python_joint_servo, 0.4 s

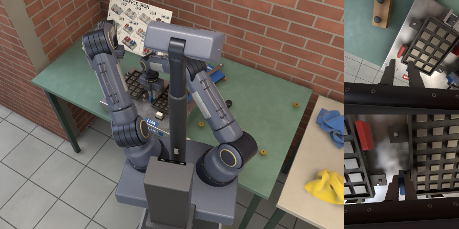R joints -55 72 -12 65 -1 59 68, 416 218 939, -1 0 -100, -31 -95 0, 10. L joints 10 27 -16 82 -13 63 -14, 481 421 1041, 0 1 -100, 8 -100 -1, 24. Torso joints 580. Base. Camera -560 -105 2096, 60 14 -79, 21 -98 -1
right.servo_j([-0.961, 1.248, -0.216, 1.134, -0.015, 1.034, 1.187])
right.gripper.move(0.010)
left.servo_j([0.167, 0.477, -0.276, 1.437, -0.228, 1.105, -0.236])
left.gripper.move(0.024)
torso.move(0.580)
base.move(0.000, 0.000, 0.000)

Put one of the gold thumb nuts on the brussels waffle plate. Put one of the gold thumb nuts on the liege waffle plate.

right.servo_j([-0.963, 1.252, -0.219, 1.131, -0.018, 1.038, 1.190])
right.gripper.move(0.024)
left.servo_j([0.167, 0.478, -0.276, 1.436, -0.228, 1.106, -0.236])
